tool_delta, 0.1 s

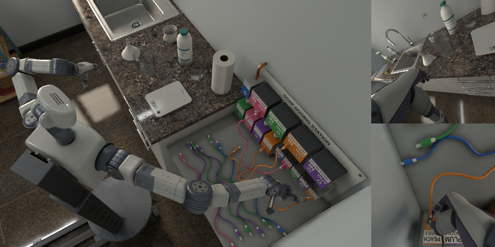R 469 1269 319, 96 18 -19, -13 96 24, 3, tips 16 34 124, 16 59 125, 7 45 63, -10 43 56, -22 41 51. L -526 1104 904, 0 100 0, -47 0 -88, 96, tips 15 12 123, 21 -106 124, 4 -106 125, -13 -107 122, -28 -104 102. Base. Camera 1375, -4 87 50, 100 4 0

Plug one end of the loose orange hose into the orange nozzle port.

R500500500500500500497t502518494i503482493m500500500r500500500l500500500 L500500500 B500500500
